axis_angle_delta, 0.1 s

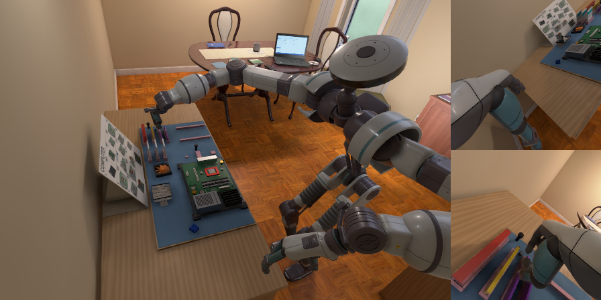R 812 -650 65, 0 2 -100, 17 -99 -2, 4, tips 24 40 133, 26 76 135, 9 55 93. L 558 415 237, 0 1 -100, -94 34 1, 119, tips 22 14 152, 30 -130 154, 6 -130 154. Base. Camera 918 674 949, -31 -72 -63, -94 33 9

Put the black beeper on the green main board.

right position: 0.7 -2.7 -1.2; rotation: -0.30 0.05 -0.95 2.6; gripper: 0.5; thumb: 0.0 0.0 0.0; index: 0.0 0.0 0.0; middle: 0.0 0.0 0.0
left position: 0.0 0.0 -0.1; rotation: -0.25 0.54 0.80 0.1
base: 0.0 0.0 0.0
